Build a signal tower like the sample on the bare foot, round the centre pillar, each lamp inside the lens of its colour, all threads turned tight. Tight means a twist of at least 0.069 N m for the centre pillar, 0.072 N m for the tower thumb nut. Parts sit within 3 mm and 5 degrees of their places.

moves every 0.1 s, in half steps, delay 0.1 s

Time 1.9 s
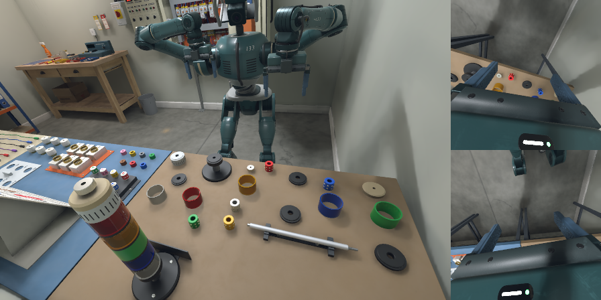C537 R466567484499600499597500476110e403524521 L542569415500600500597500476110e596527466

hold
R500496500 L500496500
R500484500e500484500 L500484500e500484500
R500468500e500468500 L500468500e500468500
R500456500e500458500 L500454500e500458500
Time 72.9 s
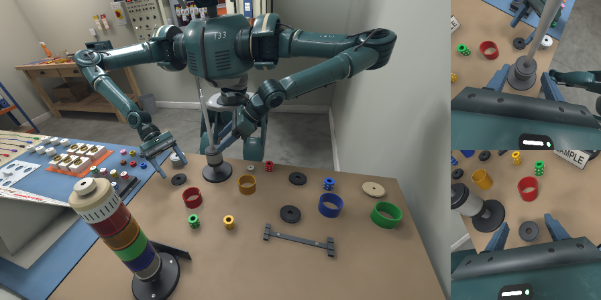C537 R443609376550567445426500433074e370531449 L486589384426567505506500600061e598537401

L592518465500488500500
L592528464500486500500
L594528461500486500500
L592528462500486500500
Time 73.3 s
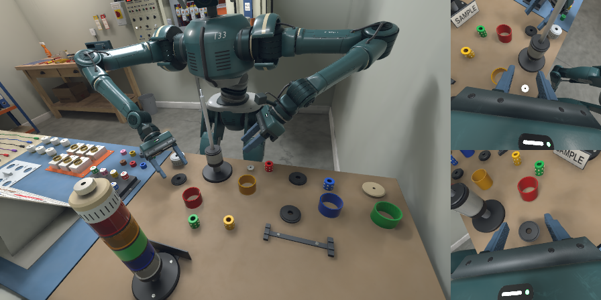C537 R443609376550567445426500433074e370531449 L507592376426567497497500600046e610536419

L592530462500486500500
L593530461500486500500
L594528463500488498500
Re500500498 L592528464500488498500e509504529
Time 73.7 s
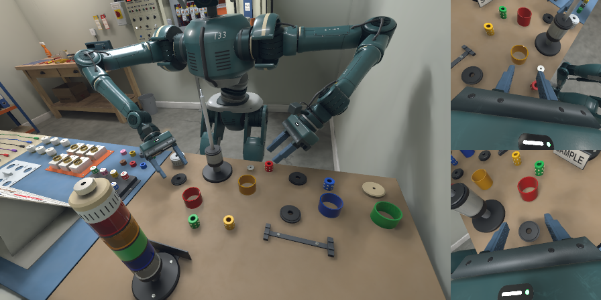C537 R443609376550567445426500433074e370531449 L527598368426566490486500599046e613534428

L592528462500486500500
L592526462500486500500
L592528464501486498500
L581524468500488498500
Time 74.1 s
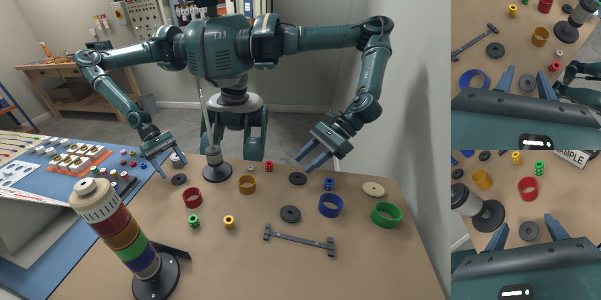C537 R443609376550567445426500433074e370531449 L547604359427567483477500597046e614535432

L567520472500490500500
L545514481500492500500
L528508487
L513504495
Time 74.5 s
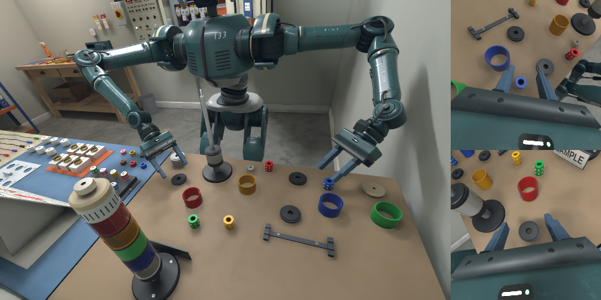C537 R443609376550567445426500433074e370531449 L560607354429567478470500595046e614535431

hold
hold
hold
hold
L498506500
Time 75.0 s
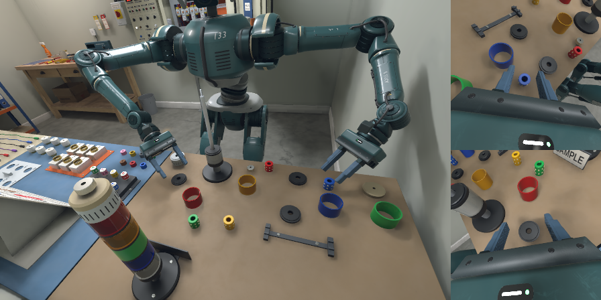C537 R443609376550567445426500433074e370531449 L561608354429567478470500595046e614535431

L499514502
L500524502
L500532502
L500538502
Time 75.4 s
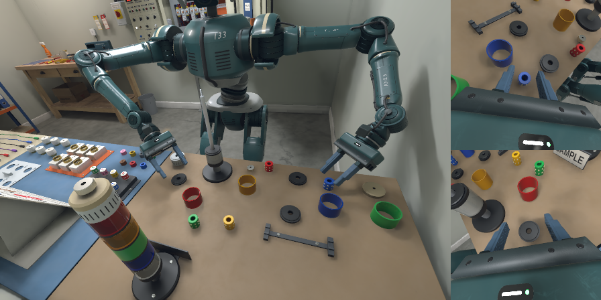C537 R443609376550567445426500433074e370531449 L561612354429567478470500595046e613536429

L500536500500500500490
L500528500
L500518500
hold
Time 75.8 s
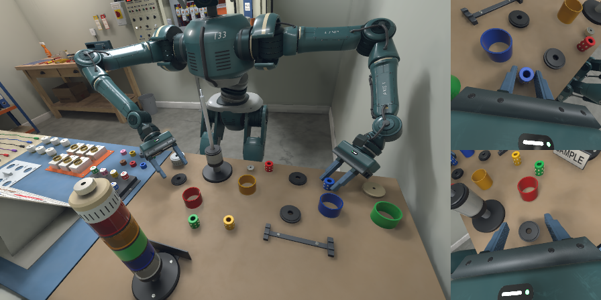C537 R443609376550567445426500433074e370531449 L561618354429567478470500595036e612536425

hold
L500500500500498500488
hold
L500500502500500500500
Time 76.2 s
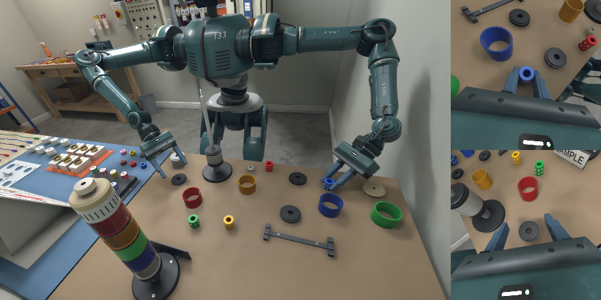C537 R443609376550567445426500433074e370531449 L561619354429567477470500595027e612536425

hold
L500498500500500500496
L500490500
L500476500
L496454501
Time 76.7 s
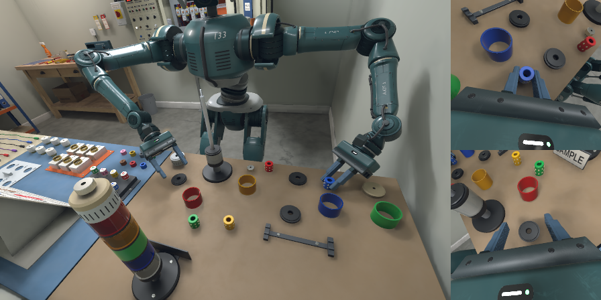C537 R443609376550567445426500433074e370531449 L561616354429567477470500595027e613536427

L488434503500502500500e509496537
L470424511500506500500e511498536
L449422520500508500500
L432424527500510500500
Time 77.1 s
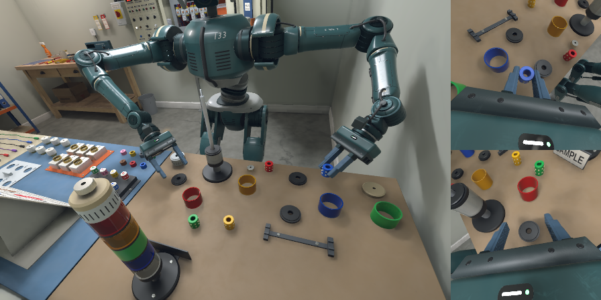C537 R443609376550567445426500433074e370531449 L555601357429567480473500596027e615535434

L425428530500512502500
L423428531500512502500
L423428531500512502500
L423430531500512500500
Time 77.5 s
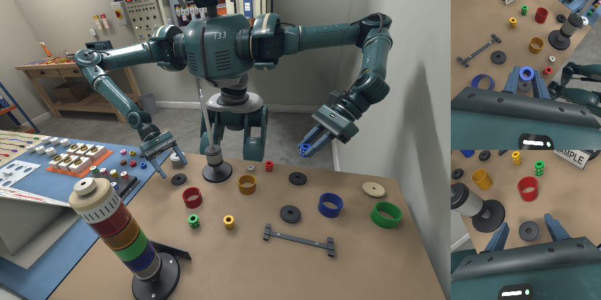C537 R443609376550567445426500433074e370531449 L539586363427567486481500598027e615533436

L423430529500512502500
L421428531500512502500
L421428531500512502500
L423428531500512500500
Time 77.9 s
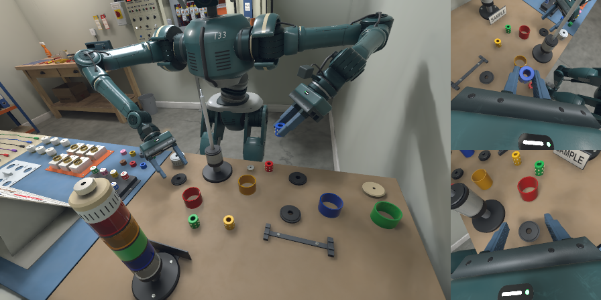C537 R443609376550567445426500433074e370531449 L522570370426567492490500599027e614533430

L423428531500512500500
L423430531500512502500
L423430531500512502500
L423428531500512502500
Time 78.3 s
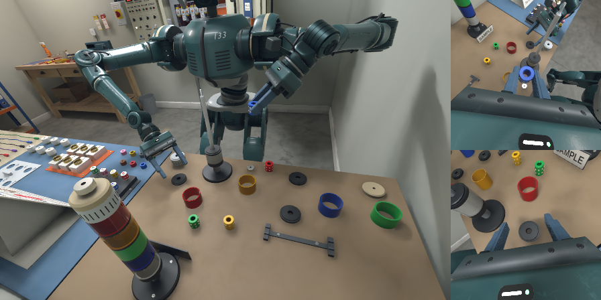C537 R443609376550567445426500433074e370531449 L506555377426567499498500600027e609533417

L425430530500512502500e456486428
L433436528500510500500e456478435
L442448524500508500500
L459462516500506502500
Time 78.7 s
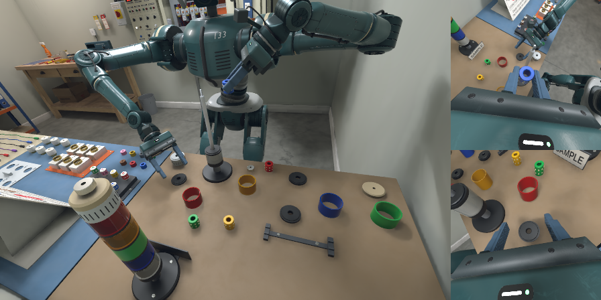C537 R443609376550567445426500433074e370531449 L493543382426567504505500600027e602531406

L475476508500504502500
L491490504
hold
L500500500
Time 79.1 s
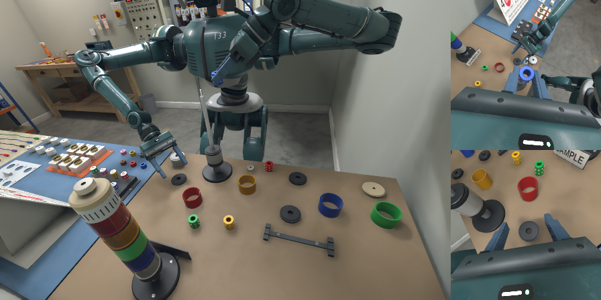C537 R443609376550567445426500433074e370531449 L488539384426567505508500600027e597529400

hold
L498500500
L490500500
L478500501
L459500502
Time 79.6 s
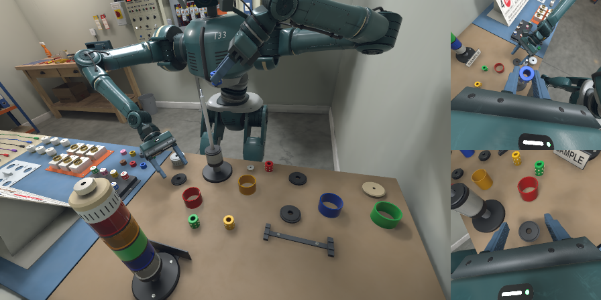C537 R443609376550567445426500433074e370531449 L486539384426567506508500600027e595528398

L446502505
L450510504
L466518502
L484526502
